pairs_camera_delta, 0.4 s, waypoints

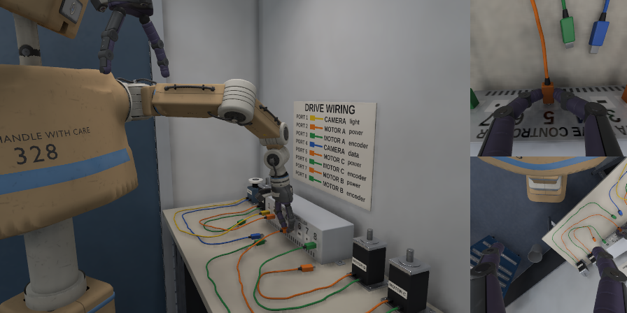R -174 -159 596, 7 99 16, 46 -17 87, 126, tips 0 -74 146, 0 74 147. L 164 228 1065, 16 96 22, -35 -15 93, 10, tips 0 13 145, 0 -14 146. Base. Camera 1329, -2 -98 -18

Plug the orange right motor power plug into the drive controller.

R: position x=+1 y=+0 z=+0 rotation rx=+0.2 ry=+0.0 rz=-0.1 | L: position x=+11 y=-1 z=+5 rotation rx=+0.2 ry=+0.1 rz=-0.4 grip=-10 thumb thumb_x=+0 thumb_y=-38 thumb_z=-28 index index_x=+0 index_y=+51 index_z=-45 | base forward=+0 left=+0 turn_left=+0.0
